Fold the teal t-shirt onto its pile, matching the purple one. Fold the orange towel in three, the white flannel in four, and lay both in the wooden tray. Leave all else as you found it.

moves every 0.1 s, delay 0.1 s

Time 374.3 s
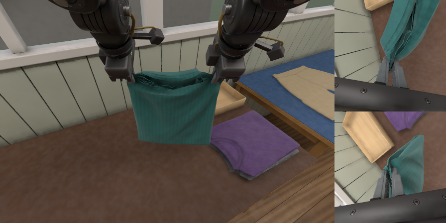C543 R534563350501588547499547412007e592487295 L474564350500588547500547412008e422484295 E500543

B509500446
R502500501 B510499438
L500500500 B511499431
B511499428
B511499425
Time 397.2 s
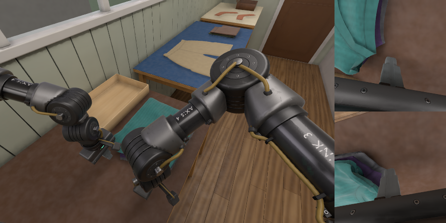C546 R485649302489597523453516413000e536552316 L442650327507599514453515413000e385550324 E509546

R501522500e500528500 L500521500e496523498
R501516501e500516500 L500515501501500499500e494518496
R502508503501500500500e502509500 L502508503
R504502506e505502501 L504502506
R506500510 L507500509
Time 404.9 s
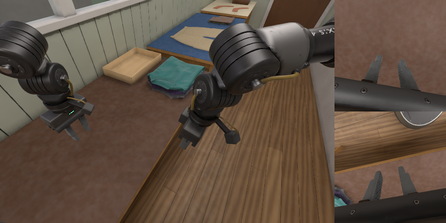C546 R515605318482598511452501412034e587524314 L429610328500600500452500412034e375523308 E509546

B490500500
B497500501
B501500506
B504500514
B506500522
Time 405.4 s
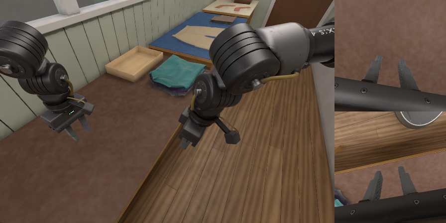C546 R515605318482598510452500412034e586524313 L429610327500600500452500412034e374523307 E509546

L498500499 B507500529
B508500535
R499500500 B510500542
L500500500 B511500549
B512501555
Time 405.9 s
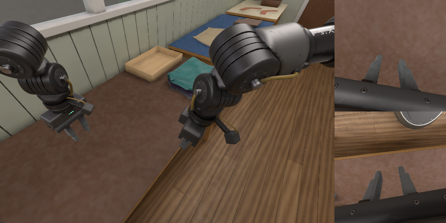C546 R515605318482598510452500412034e586524313 L429610327500600500452500412034e374523307 E509546

R499500500 L499500499 B514501561
R499500500500499500500 B515501564
L499500500500499500500 B516501569
R500500500 B516501572
B517501576
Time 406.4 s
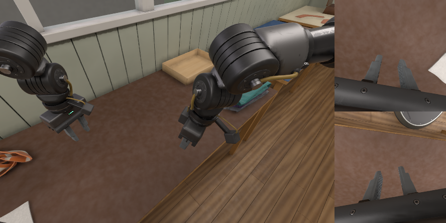C546 R515605318481598510453500412034e589524310 L429610327500600500453500412034e377523309 E509546

B518501579
B519501580
B519501581
R500500500 B519502583
B519502584
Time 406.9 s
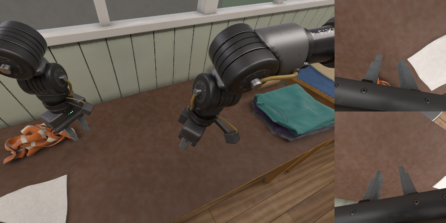C546 R514605318481598510453500412034e586524313 L428610327500600500453500412034e374523307 E509546

L499500499 B518502581
B518502578
B518502577
B517501574
B516501570
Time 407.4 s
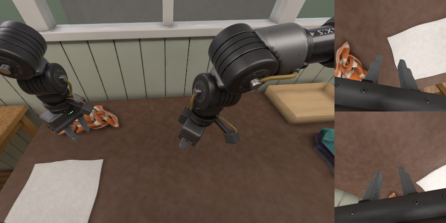C546 R514605318482598510453500412034e587524313 L429610327500600500453500412034e374523306 E509546

B516501567
B515501564
B513501558
B511501552
L501499499 B510501546
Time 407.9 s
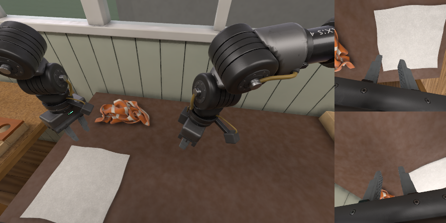C546 R515605318482598510453500412034e587524313 L429610327500600500453500412034e374523306 E509546

B509501540
R501500499 B508501534
L501500501 B506501527
R501500500 B504501519
B503501511
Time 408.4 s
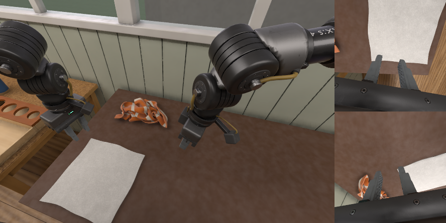C546 R515605318482598510453500412034e587524313 L429610327500600500453500412034e375523307 E509546

R502499499500501500500 L502499499500501500500
hold
hold
hold
hold
R500502503500501500500 L506502508501501500500 B500500500
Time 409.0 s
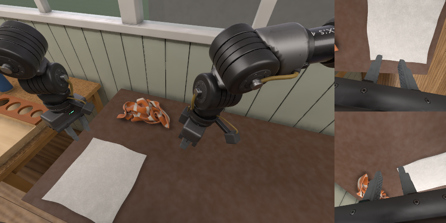C546 R515605318482598510452500412034e587524313 L429610327500600500452500412034e375523307 E509546

R502504506500503499500 L513504518503502500500
R503507510500504498500 L520506528504504499500
R503508513500505498503 L524507534505505499503
R502509513500505498500e495499501 L526508537506504499500
R503509513500505498500e494493499 L527508538506504499500
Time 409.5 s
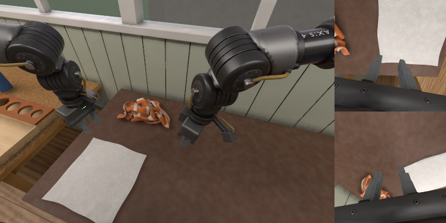C546 R516608322484598511448501415034e585525314 L436612338501600505448504415034e381523314 E509546

R503508513500505498500e494496500 L527508538506505499500
R503508513500506499500e495501501 L527508538506505499500
R503508513500506499500 L527508538506505499500
R503508513500506498500 L527508538506505499500e527503515
R503508513501505498503 L526508537507505499503e528506515
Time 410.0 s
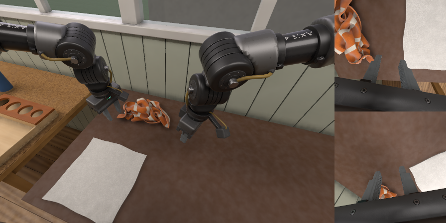C546 R517612329489599512439503421037e582525315 L451617359503599515441514421037e399526326 E509546

R503509513501505498500 L527507538507505499500e527507514
R503509513500505498500 L527507537506505499500e527509513
R503509513500506498500 L527507538506505499500e528509512
R503508513500506498500 L527508538506505499500
R503508513500505498503 L527508538506505499503
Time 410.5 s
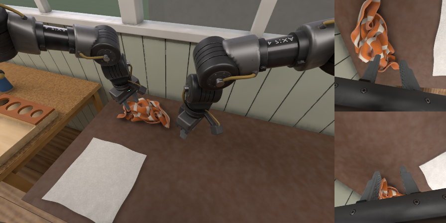C546 R519617336494599513432505427040e579528316 L464621379506597524434522428040e414531333 E509546

R503508513500505498500 L526508537506504499500
R503509513501505498500 L526507536507504499500
R503508512501505498500 L524506534506504499500
R502507510500505499500 L521506530505504499500
R502504507500504499500 L516504523504503499500
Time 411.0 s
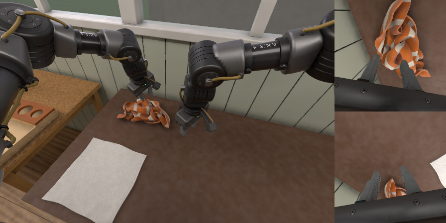C546 R520621342498599514426508433043e576531318 L476625395509594532430529435043e426536337 E509546

R501503505 L511503516503502499500
L506501508
L501500502501501500500
R500500500
hold
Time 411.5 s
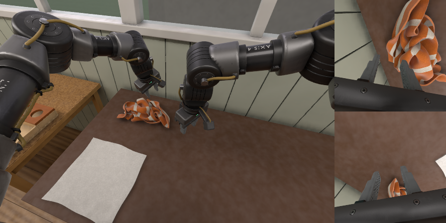C546 R520622344499599514424508436043e575532318 L481626403511593535428532439043e432539338 E509546

hold
hold
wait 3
R496503506502502501500 L493495495499499497500
R491507513503504503500 L485491491496497494500
R486511519505506504500 L477487486494496490500
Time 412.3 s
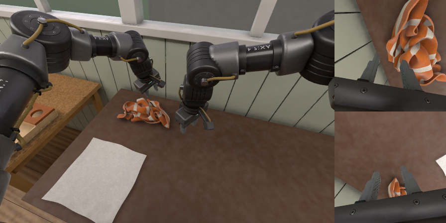C546 R519623346498599515423508437043e574534318 L479625401513593535429533438043e426538337 E509546

R483513524506508505497 L473485482492496488500
R482514526507508506500 L473483481492496486500
R483513525507508507500 L474483480491496486500
R485513523507508507500 L477484480491495486500
R486512522508508507500e495513502 L479485481491495487500
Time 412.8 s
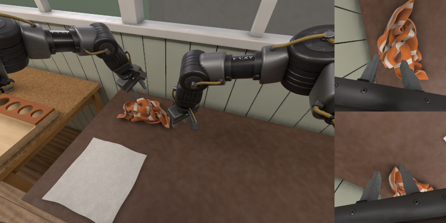C546 R511630358492596526414506449040e570543320 L467617392532592524442539428043e402537330 E509546

R488511520508508506500 L481486481491496487500
R489510518507508506500 L483487481491496486500
R491510515507508507497 L485489481491495486500
R493508512507507507500 L489492481491496487500
R497508509505505505500 L492493480490498488500
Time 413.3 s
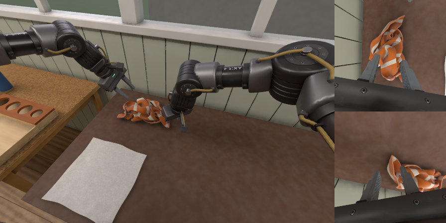C546 R505636367485591539408501462039e569549321 L458611383551585514459539418043e384540321 E509546

R498508506503503502500 L494493481489499488500
R498508505 L494494481488500489500
R497508505 L494494480487501489500
R498507504 L494494481487501489500
R499508503 L495495481487501489500
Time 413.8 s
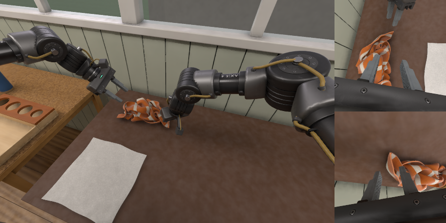C546 R504640370484589543406500466037e568553322 L455607373567574499466529411043e377545316 E509546

R500507503 L497494481487501489500
R499506503 L498494481488501489500
R499505503 L500495482488501489500
R499506502 L501495482487501489500
R500505502 L502495483487501489500
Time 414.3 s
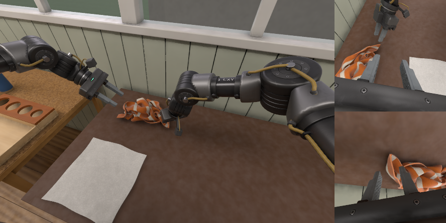C546 R503643372484589543406500466037e566556322 L453605364579559485469517406043e372550313 E509546

R500505502 L504495483488501489500
R500504501 L505496485489501490500
R500503500 L505497486490501491500
R500501500 L505497489493501493500
L504498492495500495500
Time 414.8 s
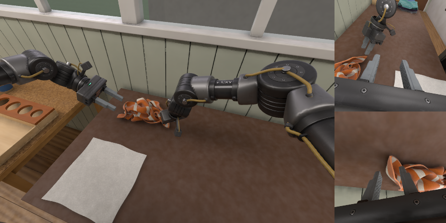C546 R503645373484589543406500466037e566558322 L455603355588538473470502405043e369559311 E509546

R500500500 L502499496497500497500
L501500499
hold
hold
hold
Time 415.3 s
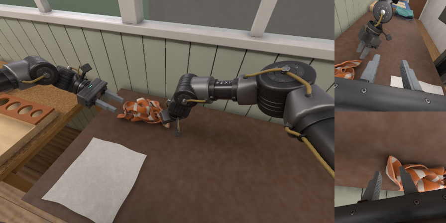C546 R503645373484589543406500466037e566558322 L456602354590534471470500405043e369560310 E509546

R500505502
R499510504
R498516506
R497519507e492511499
R497519507
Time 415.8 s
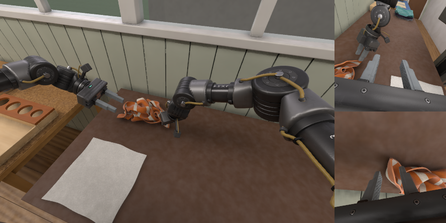C546 R502651375484589543406500466037e563562321 L456602354590534471470500405043e369560310 E509546

R497516506
R499512504
R499508503
R500505501
hold
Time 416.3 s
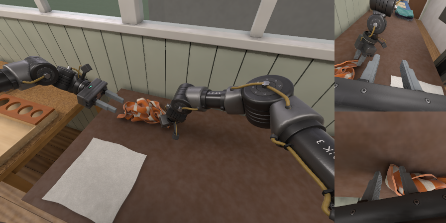C546 R501657377484589543406500466037e560567321 L456603354590534471470500405043e369560310 E509546

hold
R500499500
hold
hold
R500500500500500500486
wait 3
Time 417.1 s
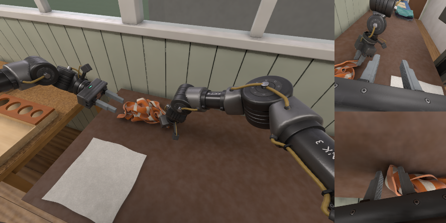C546 R501657377484589543406500466023e560567321 L456602354590534471470500405043e369560310 E509546

R500500500500500500490
hold
R500500500500500500497
hold
R500499500500500500495
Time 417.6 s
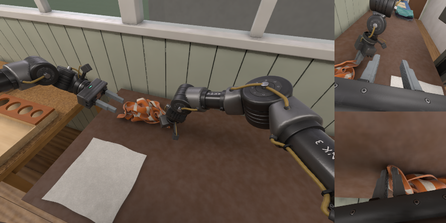C546 R501657377484589543406500466010e560567321 L456603354590534471470500405043e369560310 E509546

R500499499500500500495
hold
R501500500
hold
hold
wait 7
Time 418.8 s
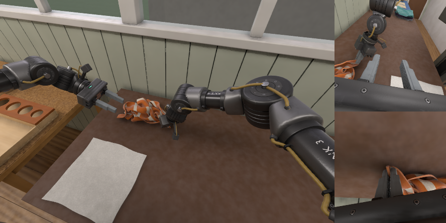C546 R501657377484589543406500466003e560567321 L456603354590534471470500405043e369560310 E509546

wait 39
R502489498500499499500
R503478497499497499500
R506465495499496498500e511472502
R508458493499495497500e512464501 Le500499500
R510455491499495497500e513462500
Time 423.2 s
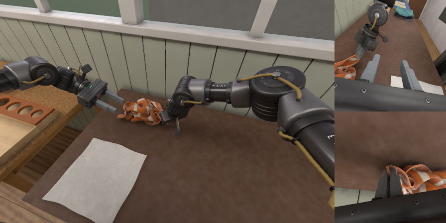C546 R503645375485590541408502461003e564557321 L456603354590534471470500405043e369560310 E509546

R510455490499494497500e514462498
R512454490499494497500
R513455488499492496500
R514457486499491496500
R515458486498491495500
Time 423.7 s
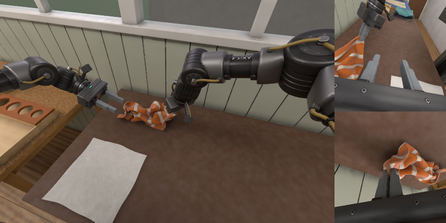C546 R510622370485591539414507450003e573538320 L456603354590534471470500405043e369560310 E509546

R517458485498490495500e516463489
R518458483498490495500
R518458482499490496500
R518458481499490496500
R518458481498490496500
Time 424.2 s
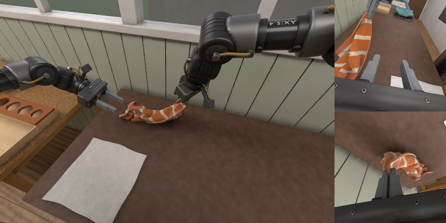C546 R518601361486593534425513436003e582521313 L456603354590534471470500405043e369560310 E509546

R517459481498490495500
R516459482498490496500e513469481
R515458481498490496500e513469479
R514458480498491497500e513471478
R514459479498491497500
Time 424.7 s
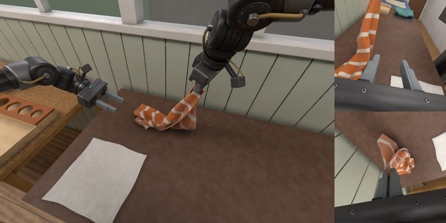C546 R526582353487594530436515424003e589509306 L456603354590534471470500405043e369560310 E509546

R514459479498490497500
R513459478499490497500e509469472
R512459477499491497500e506466468
R512459477498491497500e505470469
R511463478498492497500e505478474
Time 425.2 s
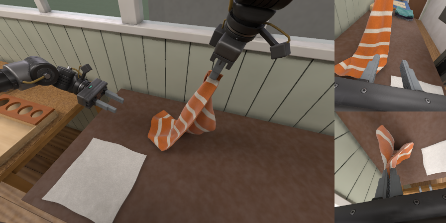C546 R533559341487596526452517414003e595491289 L456603354590534471470500405043e369560310 E509546

R509469481499493497500e502479474
R507477486499494498500e499480476
R505483490499496499500e499485482
R502490495
R501497498500499500500
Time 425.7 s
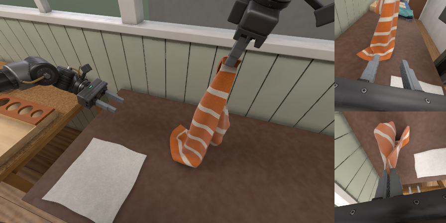C546 R537548334488597523460517410003e596483279 L456603354590534471470500405043e369560310 E509546

hold
hold
hold
hold
hold
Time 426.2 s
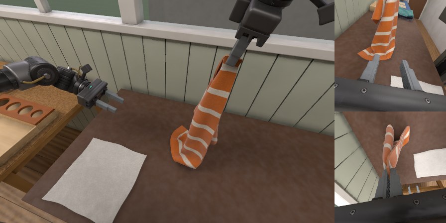C546 R537548334488597523460517410003e596483279 L456603354590534471470500405043e369560310 E509546

R499500500
hold
hold
hold
hold
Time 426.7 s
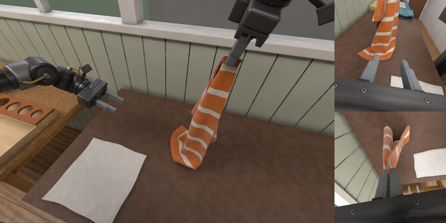C546 R536548334488597523460517410003e596483279 L456603354590534471470500405043e369560310 E509546

hold
hold
hold
hold
hold
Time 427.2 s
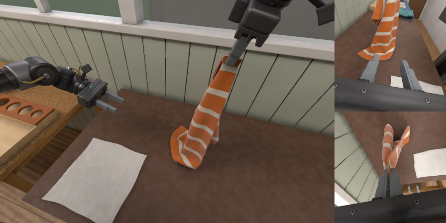C546 R536548334488597523460517410003e596483279 L456603354590534471470500405043e369560310 E509546

hold
hold
hold
hold
hold
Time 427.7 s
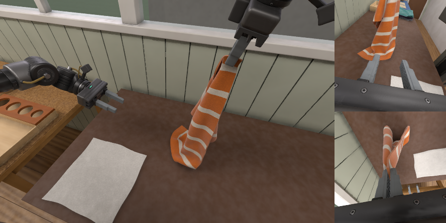C546 R536548334488597523460517410003e596483279 L456603354590534471470500405043e369560310 E509546

hold
hold
hold
hold
hold
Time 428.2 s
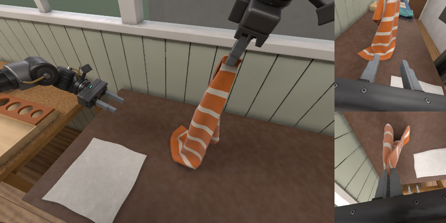C546 R536548334488597523460517410003e596483279 L456603354590534471470500405043e369560310 E509546

hold
hold
hold
hold
hold
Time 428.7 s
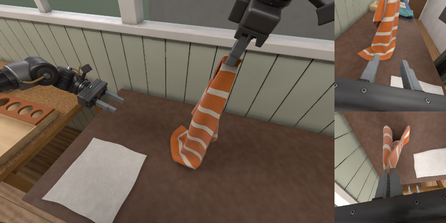C546 R536548334488597523460517410003e596483279 L456603354590534471470500405043e369560310 E509546

hold
hold
hold
hold
hold
